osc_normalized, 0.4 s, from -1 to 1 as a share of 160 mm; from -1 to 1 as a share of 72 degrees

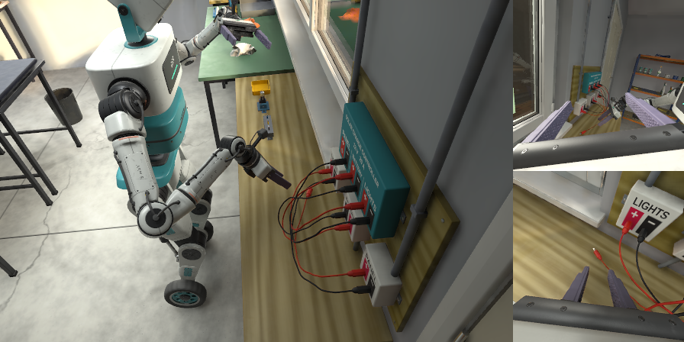R 479 -194 125, 56 21 -80, 43 -90 6, 45. L 396 176 457, 38 -92 -7, -87 -38 32, 128. Base. Camera 446 -1023 948, -5 73 -68, 100 0 -7

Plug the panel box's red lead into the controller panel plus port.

[0.380, 0.176, -0.307, 0.002, -0.032, 0.136, 0.30, 0.000, 0.000, 0.000, 0.000, 0.000, 0.000, -1.00, 0.000, 0.000, 0.000]
